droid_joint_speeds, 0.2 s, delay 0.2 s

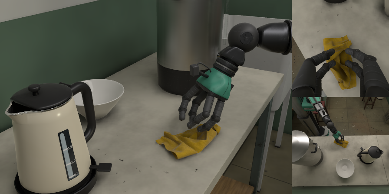R joints 61 81 81 15 -61 60, 467 -640 59, 43 -31 -84, -58 -82 1, 25, tips 18 -21 146, 18 21 146, -18 20 146, -18 -21 147. Torso joints 737. Camera 1111 -345 479, -74 -51 -44, -55 83 -3

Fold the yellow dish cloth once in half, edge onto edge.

[0.00, 0.000, 0.000, 0.00, -0.01, 0.00, 0.80, 0.000, 0.000, 0.000, 0.000, 0.000, 0.000, 0.000, 0.000, 0.000, 0.000, 0.000, 0.000, -0.023]
